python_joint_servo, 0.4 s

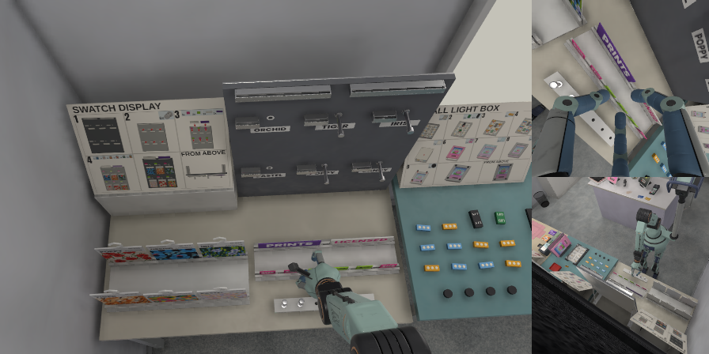R joints -5 27 132 0 -16 67, 482 49 196, 53 6 -85, 42 -89 20, 36, tips 0 -26 146, 22 13 146, -23 13 147. Torso joints 309. Base. Camera 207 200 1425, 41 -2 -91, -5 -100 0
arm.servo_j([-0.093, 0.463, 2.300, -0.008, -0.278, 1.174])
arm.gripper.move(0.036)
arm.move_thumb(0.000, -0.026, 0.146)
arm.move_index(0.022, 0.013, 0.146)
arm.move_middle(-0.023, 0.013, 0.147)
torso.move(0.309)
base.move(0.000, 0.000, 0.000)

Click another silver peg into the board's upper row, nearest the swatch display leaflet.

arm.servo_j([-0.150, 0.504, 2.207, -0.003, 0.091, 1.202])
arm.move_thumb(0.000, -0.026, 0.147)
arm.move_index(0.023, 0.012, 0.147)
arm.move_middle(-0.022, 0.013, 0.147)
